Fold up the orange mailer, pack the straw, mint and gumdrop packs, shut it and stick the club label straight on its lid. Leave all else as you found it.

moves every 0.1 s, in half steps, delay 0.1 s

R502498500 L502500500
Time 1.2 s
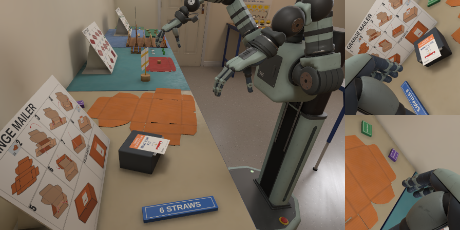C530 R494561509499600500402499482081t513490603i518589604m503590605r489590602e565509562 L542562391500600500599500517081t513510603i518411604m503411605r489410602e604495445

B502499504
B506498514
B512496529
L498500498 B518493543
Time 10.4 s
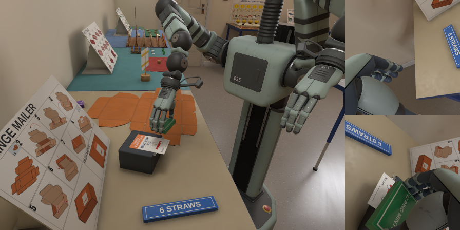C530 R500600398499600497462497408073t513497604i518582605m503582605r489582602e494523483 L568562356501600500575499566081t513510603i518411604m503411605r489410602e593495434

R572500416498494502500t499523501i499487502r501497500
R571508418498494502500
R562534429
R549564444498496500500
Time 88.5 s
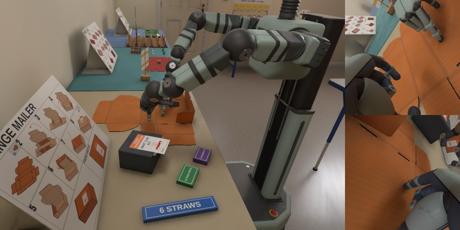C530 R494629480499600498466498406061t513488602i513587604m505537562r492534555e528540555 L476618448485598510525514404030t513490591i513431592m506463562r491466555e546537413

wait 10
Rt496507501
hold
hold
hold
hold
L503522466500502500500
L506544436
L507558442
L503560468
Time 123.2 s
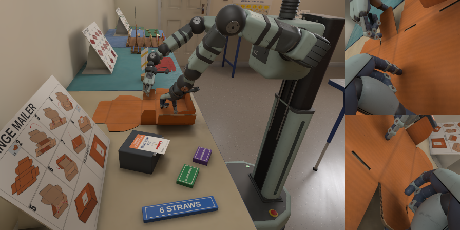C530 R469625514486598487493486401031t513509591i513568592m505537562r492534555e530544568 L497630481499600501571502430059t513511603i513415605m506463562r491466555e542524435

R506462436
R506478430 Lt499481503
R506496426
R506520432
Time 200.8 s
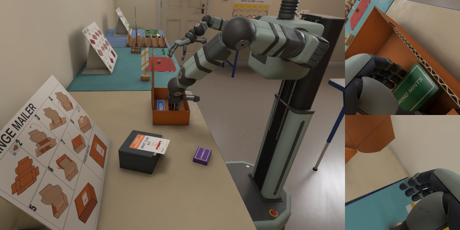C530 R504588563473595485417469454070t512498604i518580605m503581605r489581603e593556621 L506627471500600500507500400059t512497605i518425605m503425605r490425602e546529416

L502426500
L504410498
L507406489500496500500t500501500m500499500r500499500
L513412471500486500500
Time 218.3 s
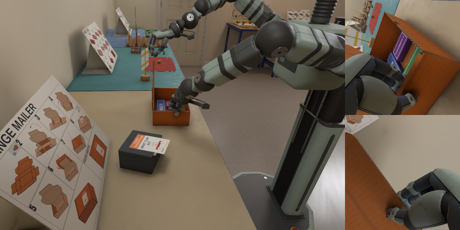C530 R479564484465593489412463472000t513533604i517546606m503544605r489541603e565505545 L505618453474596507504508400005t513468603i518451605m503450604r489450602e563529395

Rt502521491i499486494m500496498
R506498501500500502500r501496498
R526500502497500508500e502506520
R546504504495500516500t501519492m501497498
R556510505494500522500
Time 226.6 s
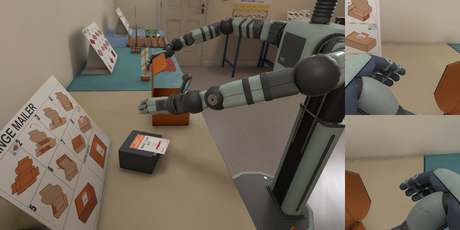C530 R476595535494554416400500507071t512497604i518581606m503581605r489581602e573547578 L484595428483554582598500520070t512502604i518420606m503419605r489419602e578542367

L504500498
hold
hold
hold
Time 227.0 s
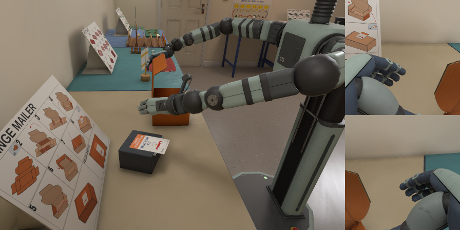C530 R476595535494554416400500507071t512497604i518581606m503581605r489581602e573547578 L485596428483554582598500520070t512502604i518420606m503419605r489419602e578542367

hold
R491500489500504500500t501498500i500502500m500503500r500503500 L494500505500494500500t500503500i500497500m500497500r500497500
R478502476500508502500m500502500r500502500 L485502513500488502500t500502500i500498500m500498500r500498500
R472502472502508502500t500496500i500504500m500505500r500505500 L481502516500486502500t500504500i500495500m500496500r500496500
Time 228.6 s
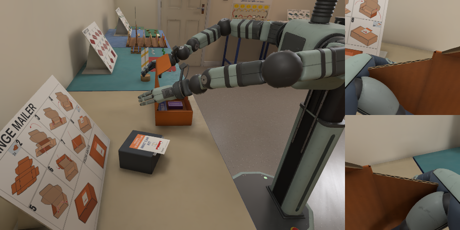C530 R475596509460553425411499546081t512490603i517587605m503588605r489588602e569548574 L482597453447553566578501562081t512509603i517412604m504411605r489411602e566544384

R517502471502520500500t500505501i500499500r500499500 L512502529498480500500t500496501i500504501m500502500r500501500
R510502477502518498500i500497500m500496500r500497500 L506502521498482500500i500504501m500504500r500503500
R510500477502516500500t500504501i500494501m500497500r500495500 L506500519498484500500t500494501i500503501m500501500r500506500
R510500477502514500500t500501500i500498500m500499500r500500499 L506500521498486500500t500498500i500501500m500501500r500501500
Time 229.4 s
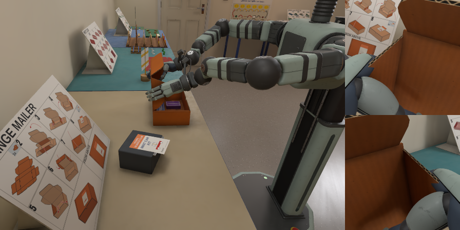C530 R478596500444553436424499565069t513499605i517579605m503581605r489581602e564548568 L484597462433553552562501579069t512500605i517419606m504418605r489419602e561552397

R499500510502494500500t500498500i500503500m500501500r500502500 L503502486498506498500t500503500i500499500m500499500r500498500
R498500520502490500500t500497500i500503500m500502500r500503500 L502498476498510500500t500503500i500498500m500499500
R498498520500488500500r500502500 L504498478500512500500i500498500
R496498520500486500500t500496500i500503500m500504500r500503500 L502498478500512500500t500504500i500497500m500496500r500496500
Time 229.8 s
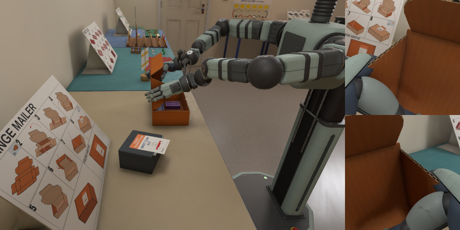C530 R478597503448553433420499560075t513495605i518583605m503583605r489584602e567548571 L484597459437554556567501574074t512504605i518417606m504417605r489417602e562549392

R494498518500486500500t500498500i500502500m500502500 L500498478500514500500t500502500i500498500m500498500r500498500
R492498519500486500500t500496499i500504499m500505500r500505500 L496498478500516500500t500504499i500496499m500495500r500495500
R492496521500484500500 L496496474500516500500
R495490532500480500500e517504517 L503492464500520500500
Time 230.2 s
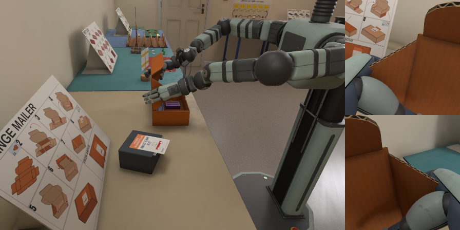C530 R476596507457553428414499551081t513491604i518587605m503588605r489588602e569547573 L483597454443554562575501566081t512508604i518413605m503412605r489412602e565544386

R502484542500476500500t500502501i500498501m500498500r500498500 L512486457500524500500t500499500i500501500m500502500r500502500
R516478544502478500500t500505501i500495501m500498500 L526476458500522500500
R527472540502480500500t500501500i500496501m500499500r500499500 L535472463500520500500t500496501m500501500r500500499
R527476538500482500500t500503500i500498500m500497500r500497500 L533476467500518500500i500500499m500503500r500502500
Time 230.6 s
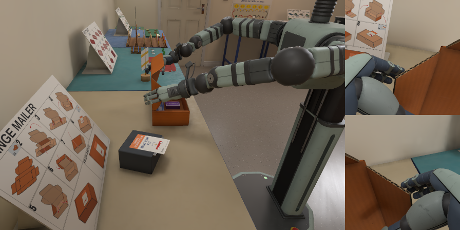C530 R479592516469554422407498536079t513493604i518583606m503587605r489587602e575545580 L488593446454554571585501553078t512507604i517418606m503414605r489413602e572539374

R519480538498484500500t500502501i500499500m500499500r500494500 L525482466500518500500t501493501i500498499m500501500r500505500
R511490537500484500500t500509502i500496501m500497500 L517490463500518500500t500498500i500495499m500501500r500501500
R503494536500482500500t500499500i500498500r500499500 L511496461500516500500t500497500i500498499m500503500r500503500
R497496536500482500500t500501499i500497499m500495500r500498500 L505498460500516500500t500498500i500499499m500505500r500505500
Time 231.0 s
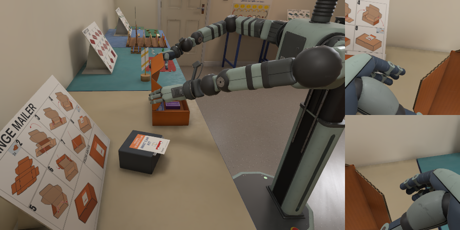C530 R481590525479554418403498524072t513498605i518581606m503584605r489582602e580544583 L492591438464554576591502542073t512502605i517418606m504416605r489416602e579537366

R493498532500484500500t500502499i500498499m500495500r500495500 L499498466500516500500t500496500i500502499m500505500r500505500
R482498521500484500500t500506499i500497500m500495500 L488498473500516500500t500496500i500503499m500505500r500505500
R469498511502484500500t500502499i500495500m500495500r500495500 L474498480500516500500t500496500i501503498m500505500r500505500
R456498500502484500500t500504500i500495500m500495500r500496500 L457500488500518500500t500496500i501498499m500505500r500505500
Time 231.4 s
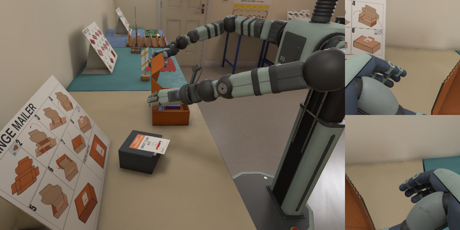C530 R478590530489554417401498512063t513502605i517577605m503578605r489576602e576545580 L489590433473554580595502531061t513497605i517424606m504423605r489423602e580538365

R451498492500484500500t500502500i500499500m500499500 L450500496500516500500t500499500i500493499m500501500r500502500
R469498491t500508500i500498500m500498500 L468498499t500493500i499500500m500502500r500502500
Rt500501500 L492496499500502500500t500500499i500499499
Rt500502500 Lt500499500i500503500m500502500
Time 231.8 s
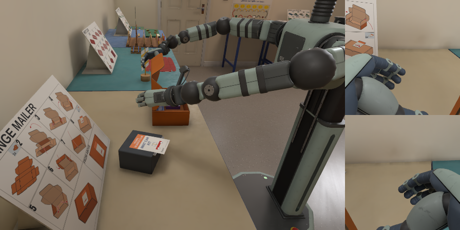C530 R470590528496554416400499504055t513507605i517573605m503575605r489574602e568546573 L481591432480555581597502523057t513493605i517421606m504426605r489426602e576539369

Rt500499500m500498500 Lt500502500i500503500
Li500504500
Li500503500
R500500498 L500502500i500503500
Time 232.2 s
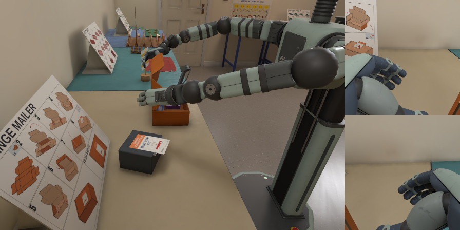C530 R471590529495554416400498505054t513506605i517573605m503573605r489574602e568546573 L482590432479555581597502524056t512495605i517424606m504426605r489427602e576539369

R500498498 L500500500t500494500i500501500m500502500
Lt501486499i500505500m500504499
Lt500501500i500501500m499500500
Lm500499500
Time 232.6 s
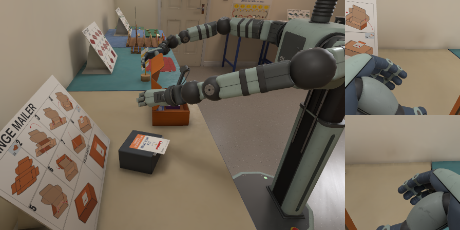C530 R470590528495554416400498505054t513506605i517573605m503573605r489574602e568546572 L482590432479555581597502524045t513487604i517428606m503429605r489427602e576539369

hold
R502498496t500501500i500498500m500499500r500499500 L502498502t500501500m500501500r500501500
R502498476501498494500t500502500r500497500 L498498522503500494500m500501500r500502500
R504498450501498488500t500508500i500495500m500498500r500497500 L494498548503500488500t500493500i500502500m500502500r500503500
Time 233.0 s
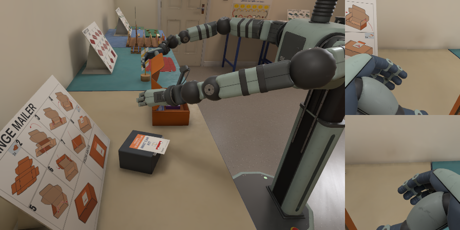C530 R470590527496554416400500504053t513507605i517571605m503572605r489573602e567546572 L481590434480554582597500524053t513493605i517427606m503428605r489427602e575539370

R521498438t500502500i500498500m500497500 L506498565t500498500i500501500m500502500
R540498435t500504500i500497500r500497500 L524498570500500496500t500498500i500503500m500503500r500503500
R542496437t499500500i500499500m500499500r500499500 L526494571i500504500m500503500e484502523
R532496436t500501500i500498500m500497500r500497500 L516494568t500498500m500503500r500503500
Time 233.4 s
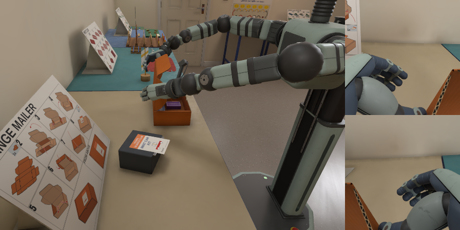C530 R476590513499555416400504504044t512512605i517568605m504570605r489569602e568543573 L484590448483555582597495524045t512489605i517430606m503431605r489431602e571537375

R517498447t500502500m500499500r500496500 L505498553t500498500i500504500m500504500r500504500
R505498464500500498500t501508499i500495500m500498500r500494500 L497498534t500498500i500501500m500501500r500505500
R500500476t501514498i500492499m500496499 L494500520t501491499i500505500m500503500r500504500
R500498480t500501500i500498500m500497500r500498500 L496498518t501487498i500507499m500504499r500504500
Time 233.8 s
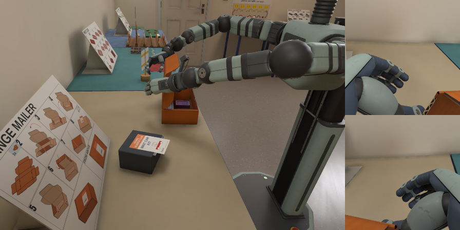C530 R477590504499555416400505504033t513519604i517563605m504567605r489564602e567543571 L484590457483555582597495523038t512485604i517434606m503434605r490436602e568537380

R499498484t500499500i500498500m500495500r500497500 L497498514t501483496i500510498m500506499r500504500
R499498484t499499501i500497501m500496501r500495500 L497498512t501487497i500509498m500507499r500505500
R499500486t500503500i500496500m500495500r500495500 L495500510t501489497i500508498m500507499r500504500
R499500490i500495500m500495500r500495500 L495500508t499508503i500498501m500500501r500502500
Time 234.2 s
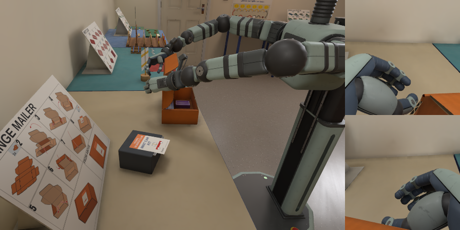C530 R477590501499555416400505504028t513520604i517559606m504562606r489559602e565543569 L483590460483555582597495523011t514467601i517445603m503442604r490441602e567537383

R499498492t500504500i500495500m500494500r500496500 L497500506t499509504i500499502m500501502r500504500
R499498490i500495500m500495500r500496500 L497498506t499507503i500500502m500503501r500505500
R499498490t500503500i500496500m500495500r500496500 L497498506t500500501i500503501m500505500r500505500
R499498492t500503500i500496500m500495500r500496500 L497498506t500497500i500505500m500506500r500504500
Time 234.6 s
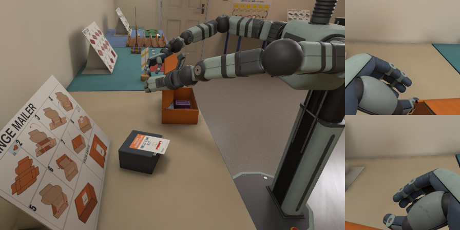C530 R476590499499555416400505504018t513523604i517554605m504555605r489554602e564543568 L482590462483555582597495523017t513475605i517445606m503445605r490446602e566538385

Rt500503500i500496500m500495500r500496500 Lt500496500i500506500m500505500r500504500
R502498496t500503500i500496500m500495500r500496500 L500498502t500496499i500503499m500501499r500505500
R502498496t500504500i500496500m500495500r500496500 Lt500499500i500502500m500501500r500501500
R503498494t500504500r500497500 L502498502t500497500i500503500m500504500r500503500
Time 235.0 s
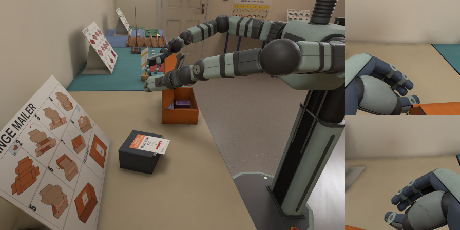C530 R476590499499555416400505504009t513527604i517549606m504549606r489549602e564543567 L481590463483555582597495523009t513471604i517450605m503449605r490451602e565538386

Rt500504500 Lt500497499i500502499m500501500r500502500
R502498498t500502499i500497499m500499499 Lt501488496i500507497m500503498
Rt500508498i500494498m500497499 Lt500499500i500501500m500502500
Rt500501500i501500500m500501500 Lt500498500i500501500m500501500
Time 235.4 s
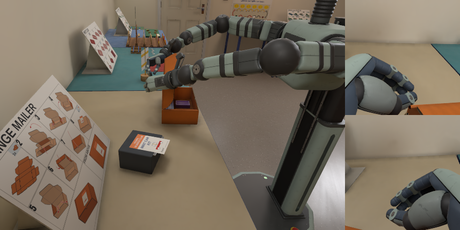C530 R475590498499555416400505504001t513532603i517545605m504546605r490548602e564543567 L481590463483555582597495523000t513465603i517454604m504452604r490453602e565538386

Rt500503500i500499500m500499500 Lt501493497i500504498m500502499
Rt500498501i500503501m500501500 Lt500503502i500499501m500500501
R504496498m500501500 L504498498t500501500i500499500m500500501
L506496499t500499500
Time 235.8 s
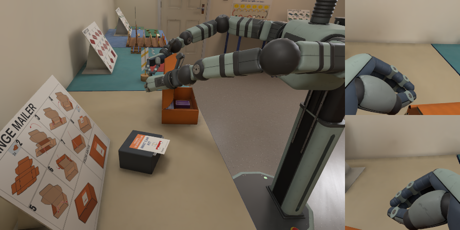C530 R476590498499555416400505504001t513532604i518546605m504546605r490548602e564543567 L481590463483555582597495523000t513466604i517454605m503453605r490453602e565538386

R504496500 Lt500502501i500500501
hold
hold
hold
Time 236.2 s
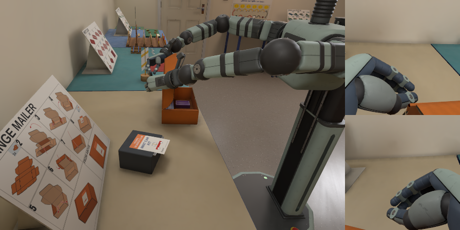C530 R476589498499555416400505504003t513532604i518547605m504547605r490548602e564543567 L481590463483555582597495523002t513468605i517453606m503453605r490453602e565538386

R506498529502502504500t500497500i500502500m500502500r500502500 L502498480500502504500t500503500i500498500m500498500r500498500
R507498561501506508500t500498500 L503498460499506506500t500501500i500499500m500499500r500499500
R508496575499506508500t500495500i500505500m500505500r500505500 L504498452499506508500t500504500i500496500m500496500r500496500
R508496569499504506500t500498500i500502500m500502500r500502500 L504498454499506508500t500501500i500499500m500499500r500499500
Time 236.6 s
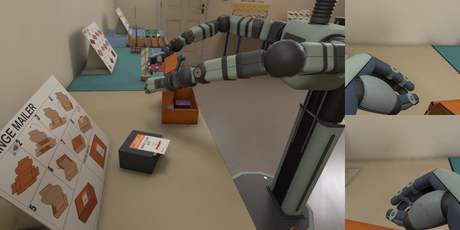C530 R476589509494555417400500507008t513529604i518549605m504550605r489550602e568543573 L481590456483554582598499521006t513470605i517452606m503451605r490451602e567538381

R507498563499504506500t500496500i500504500m500504500r500504500e522512526 L506500456499504506500t500504500i500496500m500496500r500496500
R507500555499504506500t500498500i500502500m500502500r500501500 L507500460500504504500t500501500i500499500m500499500r500499500
R508500543t500495500i500505500m500505500r500505500 L509498467t500504500i500496500m500496500r500496500
R509498533500502502500t500498500i500502500m500501500r500502500 L511498471500502502500t500501500i500499500m500499500r500499500
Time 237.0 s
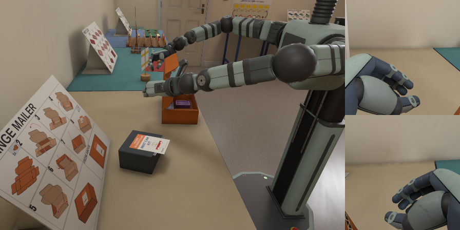C530 R477589521490554417401497510016t513525604i518553605m504554605r489554602e574545578 L482590448484554582598502518012t513473605i517449606m503448605r490448602e571539376

R512498529t500496500i500504500m500504500r500504500 L512498475t500504500i500496500m500497500r500496500
R514498525t500498500i500501500m500502500r500502500 L512500475500500502500t500501500i500499500m500499500r500499500
R512496521t500495500i500504500m500505500r500505500 L514498477t500504500i500496500m500496500r500496500
R512498519t500498500i500501500m500501500r500501500 L514498479t500501500i500499500m500499500r500499500
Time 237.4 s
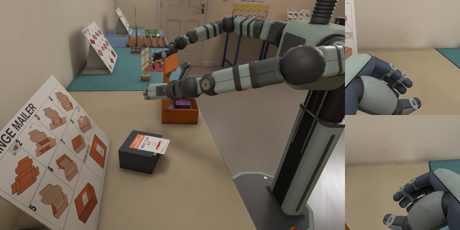C530 R479589527489554417401496510023t513522604i518557605m504557605r489558602e577544581 L484590443483554582598504518017t512476605i517446606m503445605r489445602e573538372

R513498517t500496500i500504500m500504500r500504500 L514498481t500504500i500496500m500497500r500497500
R513498517t500498500i500502500m500501500r500501500 L516500483t500501500i500499500m500499500r500499500
R515498513t500495500i500505500m500504500r500504500 L517500487t500504500i500496500m500496500r500497500
R517500510t500498500i500502500m500501500r500501500 L517498489t500501500i500499500m500499500r500499500
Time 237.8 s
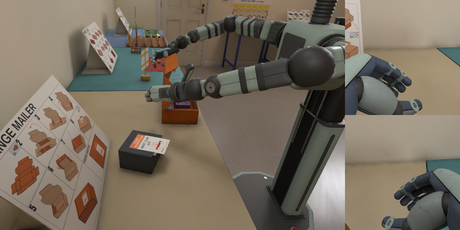C530 R482589531489554417401496510030t512518604i518561605m503560605r489561602e579544583 L487590439483554582598504518023t512478605i517443606m503442605r489442602e576538369

R518500506t500496500i500504500m500504500r500504500 L517498491t500504500i500497500m500497500r500497500
R518498504t500499500i500501500m500502500r500502500 L518500496t500501500i500500499m500499500r500499500
R520498500t500496500i500504500m500505500r500505500 L520500500t500504500i500496500m500496500r500496500
R520498496t500498500i500501500m500501500r500501500 L520498504t500501500i500499500m500499500r500499500e507504493
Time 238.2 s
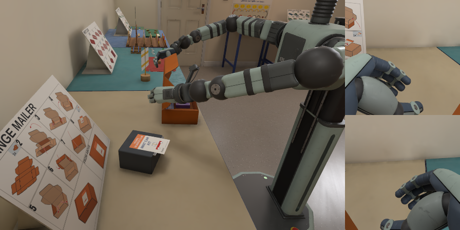C530 R485590532489554417401496510037t512515604i518564605m503564605r489565602e583544585 L491590438483554582598504518029t512481605i517440605m503440605r489439602e578537367

R520498496t500495500i500504500m500504500r500504500 L520498506t500504500i500496500m500497500r500497500e507506493
R518500496t500493500i500507500m500506500r500506500 L520500504t500506500i500494500m500494500r500494500
R512500497t500490500i500510500m500509500r500509500 Lt500509500i500491500m500491500r500491500
Rm500508500r500507500 Lt500511500i500490500m500490500r500489500
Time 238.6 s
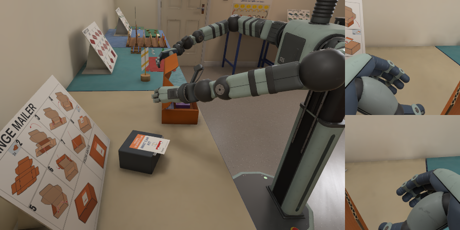C530 R489590531489554417401496510051t512508604i518572606m503571605r489572603e585544587 L494590439483554582598504518042t512487605i517433605m503433605r489433603e580538365

Lt501510500i500491500m500491500r500491500
R502498498m500502500
L504498500
R503496494 L506498505t500501500
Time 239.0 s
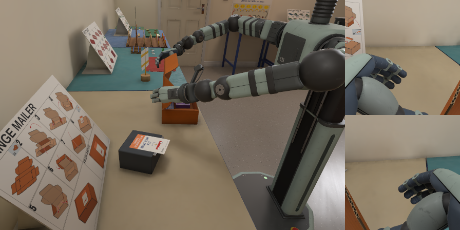C530 R489590531490554417401496510060t512503604i518575605m503576605r489575603e585544587 L494590439483554582598503518060t513497605i518425605m503424605r489424603e580538365

R501496488 L509498513
R501496484498498500500 L508498519
R503498484 L504498518
R505500484500500500500 L505498516
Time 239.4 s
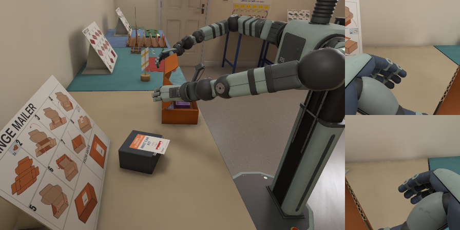C530 R489589528490554416401497509060t512503604i518575605m503576605r489575603e584544586 L495590443483554582598503518060t513497605i518425605m503424605r489424603e579538366

R511498485 L509498513
R515498485 L513498511
R515498487t501500500 L515498511
R513498485 L513498513
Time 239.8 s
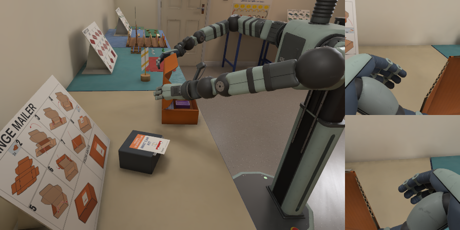C530 R491589525490554416401497510060t512503604i518575605m503576605r489575603e585544587 L497590446483554582598503518060t513497605i518425605m503424605r489424603e578537367

R514498483 L511498515
R509498487 L507498513
L505498506
hold
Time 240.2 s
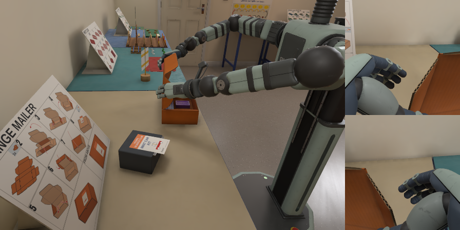C530 R492589523490554416401497510060t513503604i518575605m503576605r489575603e585544587 L498590448483554582598503518060t513497605i518425605m503424605r489424603e578537367

hold
hold
R503500514 L502500480
R499500530 L501500466
R493500530 L495498465
